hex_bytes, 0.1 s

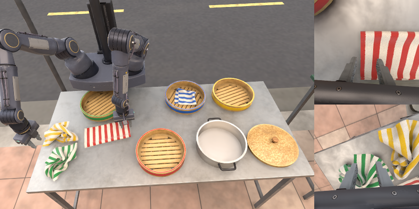R -635 915 548, -1 100 1, 21 -1 98, 36. L -207 1010 712, 0 100 1, -99 0 -17, 40. Base. Camera 1796, -2 76 65, 100 2 0

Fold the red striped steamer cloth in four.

800800800800800800AB27E380182D7DB80B7CCA3E800800800
